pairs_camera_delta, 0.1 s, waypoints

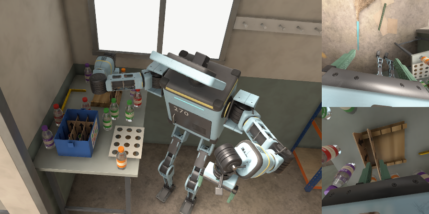R -348 -165 1823, -7 75 66, -100 -8 -1, 24. L 205 321 985, -7 74 66, -85 -39 35, 110. Base. Camera 1255, 7 -75 -66

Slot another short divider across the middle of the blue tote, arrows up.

R: position x=+0 y=+4 z=+4 rotation rx=+0.4 ry=-0.3 rz=-0.4 | L: position x=+0 y=-1 z=+0 rotation rx=+0.0 ry=+0.1 rz=-0.1 | base forward=+0 left=+0 turn_left=+0.0
